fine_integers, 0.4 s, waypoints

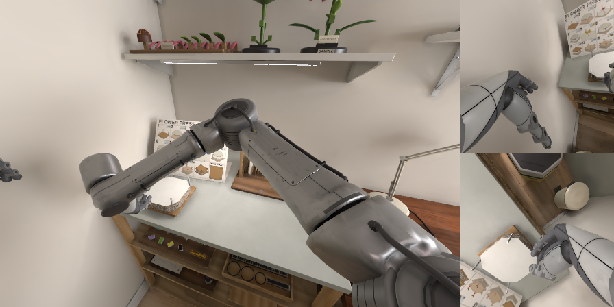R 667 35 129, 80 -38 -46, -36 32 -88, 16, tips 16 35 134, 26 67 135, 6 66 136, -10 43 71. L 602 300 305, 0 0 -100, -100 0 0, 104, tips 9 10 133, 25 -112 135, 6 -113 135, -11 -113 131. Base. Head -27 30. Camera 137 -38 558, 77 -39 -51, -45 -89 0
66679,3468,12892,-10747,19912,-10991,1574,1592,3461,13420,2586,6679,13514,646,6632,13561,-1050,4349,7117,60218,30007,30520,22203,-22211,-39,10370,877,991,13309,2490,-11246,13485,648,-11255,13531,-1139,-11326,13128,0,0,0,-4666,5279

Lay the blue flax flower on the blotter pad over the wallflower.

66680,3474,12872,-10703,19873,-10997,6856,825,-960,13305,1716,11222,13407,595,4932,8444,-1048,4349,7128,60231,29964,30526,22214,-22215,-23,10370,877,991,13309,2492,-11246,13485,647,-11255,13531,-1139,-11326,13128,38,24,5,-4666,5279
